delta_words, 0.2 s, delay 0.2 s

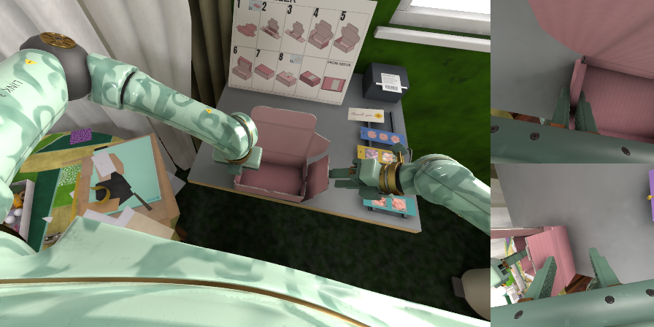R 231 509 239, -59 74 34, 74 66 -15, 50. L -14 540 292, 4 98 20, 98 0 -22, 9. Base. Camera 1374, 0 87 49, 100 0 0

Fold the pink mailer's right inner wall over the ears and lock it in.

R left 45 up 3 away 11 tipaway 1 tipleft 3 open 1 L right 0 tipaway 0 close 8 B500500500
